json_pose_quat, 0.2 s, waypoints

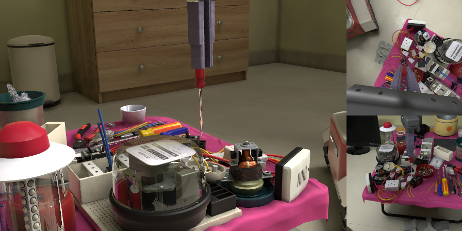R 595 406 192, -1 0 -100, 42 91 0, 15. Camera 461 1158 307, 24 -93 -27, -97 -24 -3
{"arm": {"position": [0.595, 0.406, 0.192], "rotation": [0.002, -0.217, -0.976, 0.002], "gripper": 0.015}}

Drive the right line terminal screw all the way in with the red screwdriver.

{"arm": {"position": [0.594, 0.405, 0.190], "rotation": [0.002, 0.002, -1.000, 0.003], "gripper": 0.006}}
